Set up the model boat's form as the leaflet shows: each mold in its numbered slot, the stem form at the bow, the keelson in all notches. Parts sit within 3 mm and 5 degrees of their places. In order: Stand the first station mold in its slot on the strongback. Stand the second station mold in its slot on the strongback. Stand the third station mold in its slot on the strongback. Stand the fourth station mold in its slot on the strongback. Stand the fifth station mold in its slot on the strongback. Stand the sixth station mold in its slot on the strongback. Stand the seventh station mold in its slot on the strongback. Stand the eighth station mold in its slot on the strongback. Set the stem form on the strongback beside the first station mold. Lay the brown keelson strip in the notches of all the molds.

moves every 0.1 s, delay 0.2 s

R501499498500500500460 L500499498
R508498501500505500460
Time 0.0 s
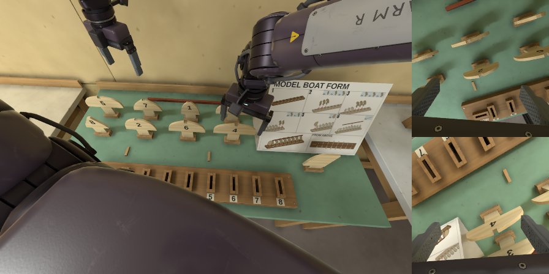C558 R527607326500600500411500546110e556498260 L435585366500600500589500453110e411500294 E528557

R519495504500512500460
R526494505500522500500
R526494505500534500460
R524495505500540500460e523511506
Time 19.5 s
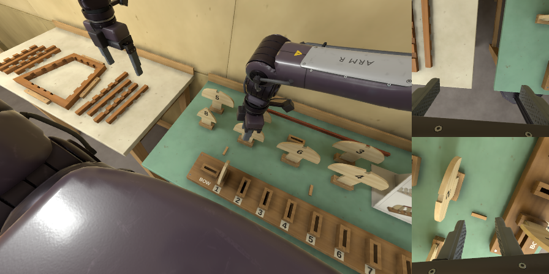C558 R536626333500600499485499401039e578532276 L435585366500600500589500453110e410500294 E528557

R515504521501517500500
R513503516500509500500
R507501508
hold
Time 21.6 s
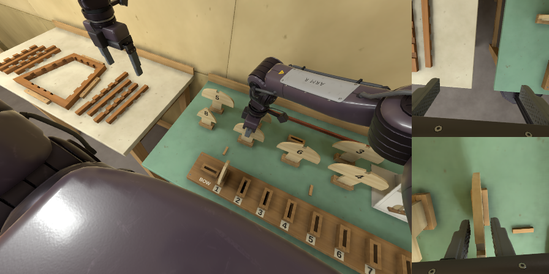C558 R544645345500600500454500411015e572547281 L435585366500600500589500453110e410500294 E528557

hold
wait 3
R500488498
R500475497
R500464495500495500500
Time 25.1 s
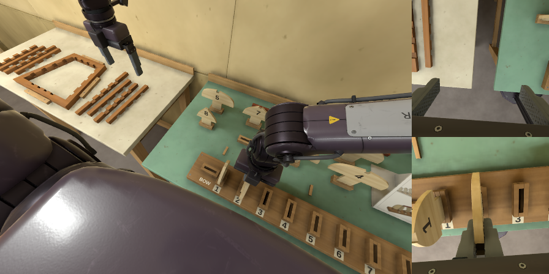C558 R534632290500600501588500453008e592522266 L435585366500600500589500453110e411500294 E528557

R500505499
R500505499
R500505499
R501505499
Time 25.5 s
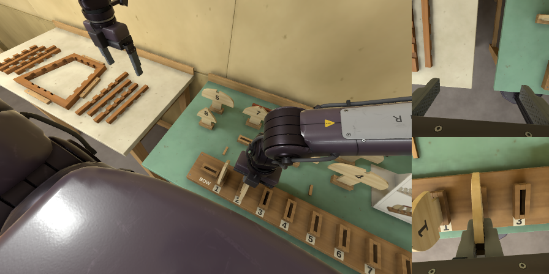C558 R534635290500600500588500453008e591524267 L435585366500600500589500453110e411500294 E528557

R501505498
R500505498
R500505498
hold
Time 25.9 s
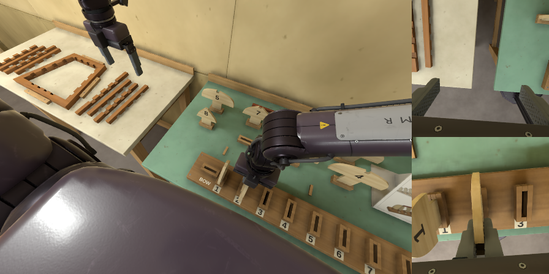C558 R534637290500600501588500453008e591526268 L435585366500600500589500453110e411500294 E528557

hold
R501501499500500500531
hold
hold
hold
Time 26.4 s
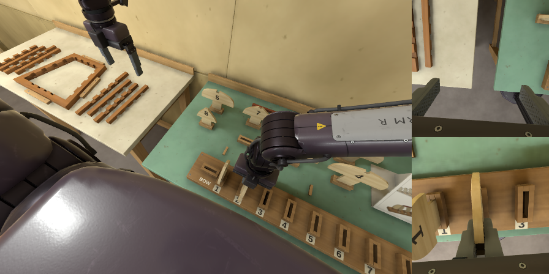C558 R534638291500600500588500453008e591526268 L435585366500600500589500453110e411500295 E528557

hold
hold
hold
hold
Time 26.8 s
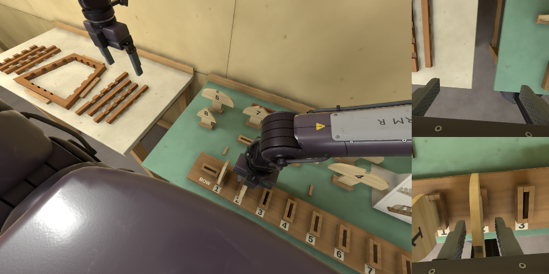C558 R534638290500600500588500453039e591526268 L435585366500600500589500453110e411500294 E528557

hold
hold
hold
R500485498
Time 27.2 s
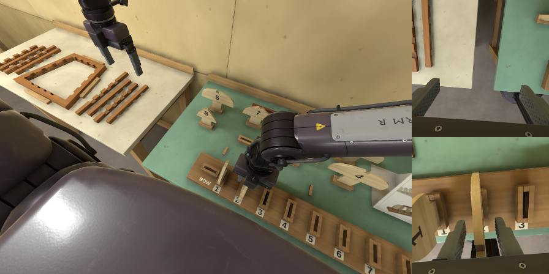C558 R534638290500600500588500453039e591526268 L435585366500600500589500453110e411500294 E528557

R502470499e503480488
R510459501500501501500e510474478
R521454504500504501500
R538463509500512500500
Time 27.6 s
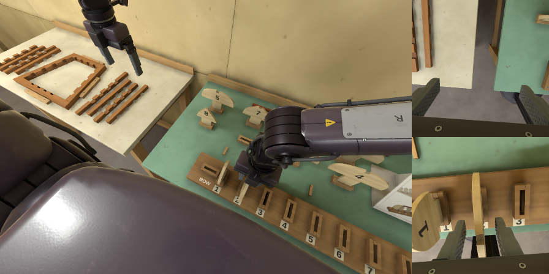C558 R536627291500600500588500453039e594519262 L435585366500600500589500453110e411500294 E528557

R553478513500519500500
R560489516500523500500
R561493516500526500500
R560496516499527500500e515504482
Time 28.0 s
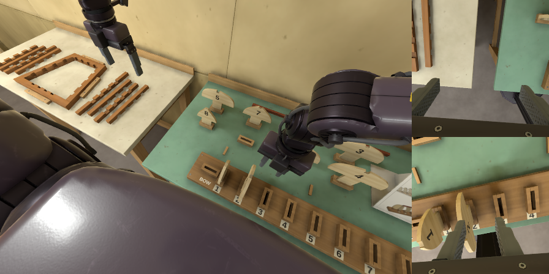C558 R554616296500600501576501435039e606515248 L435585366500600500589500453110e411500295 E528557

R560497516500527499500e510504487
R560499515500526499500e509507491
R560500515500526500500e508509495
R561501516500527499500e505509500
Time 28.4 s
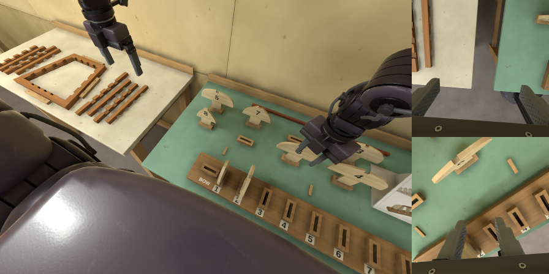C558 R580614304500600500543501410039e611518240 L434585366500600500588500453110e410500294 E528557

R561502515500527499500e502510505
R560503516501527499500e501511509
R559505516501526499500e499513515
R559507515500526499500e495516523
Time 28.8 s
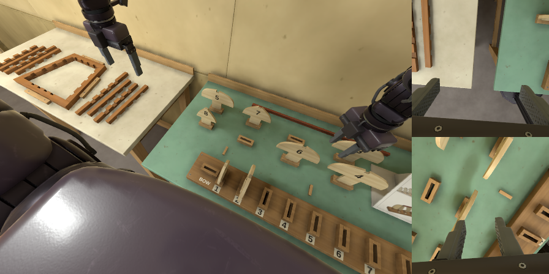C558 R607615312500600500503500400039e613522241 L434585366500600500588500453110e410500294 E528557

R558510515500525500500e492520528
R554515515501521500500
R547520513501516499500
R531520508500509499500
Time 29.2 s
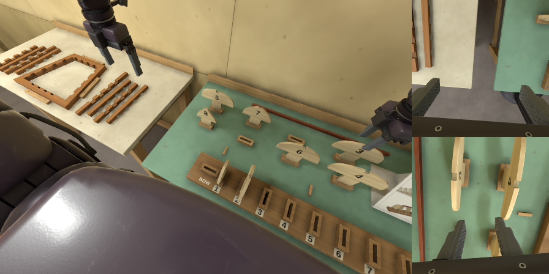C558 R633619320499600500464500407039e611531251 L434585366500600500589500453110e410500294 E528557

R515518504e491526519
R504511501501500499500e495518510
hold
hold
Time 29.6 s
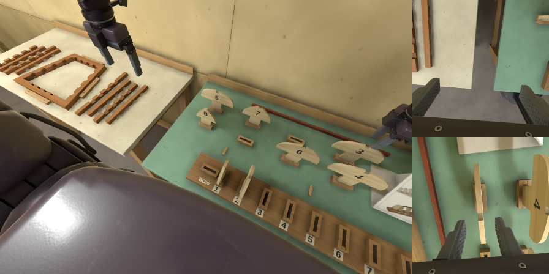C558 R645627323500600500454500411039e607540258 L434585366500600500588500453110e410500294 E528557

hold
R500500498
hold
R499501498
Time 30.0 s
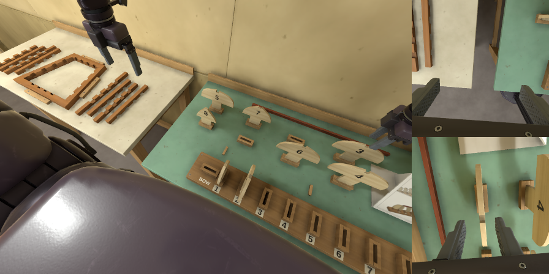C558 R646627323500600501454501411039e607540259 L434585366500600500589500453110e410500294 E528557

hold
R499500497
hold
hold
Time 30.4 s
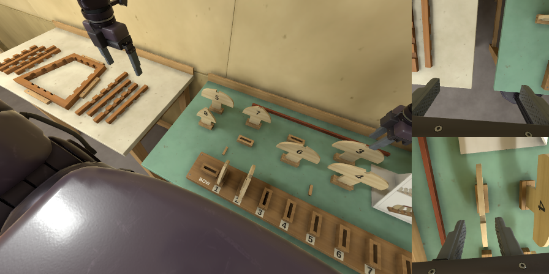C558 R645628323500600501454501411039e607540258 L434585366500600500589500453110e410500294 E528557

R498510497500500500488
R496522497
R497530497
R499531497
R500526498500500500500
